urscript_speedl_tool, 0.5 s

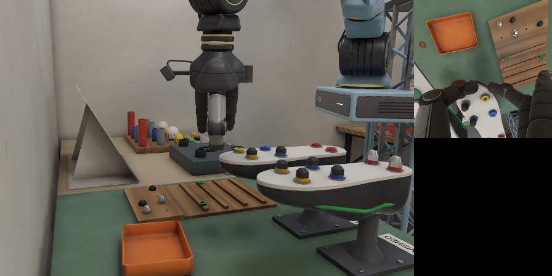R 19 135 667, 1 100 7, 2 -7 100, 17, tips 0 -21 158, 30 118 163, 0 19 160, -30 124 157. Camera 316, 0 18 98, 100 -1 0

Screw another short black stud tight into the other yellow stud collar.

speedl(in_tool([0.166, 0.104, 0.110, 0.05, 0.05, -0.94]), a=5)
rq_move(225)
set_thumb([0.000, 0.000, 0.000])
set_index([0.000, -0.001, 0.000])
set_middle([0.000, 0.000, 0.000])
set_ring([0.000, 0.000, 0.000])
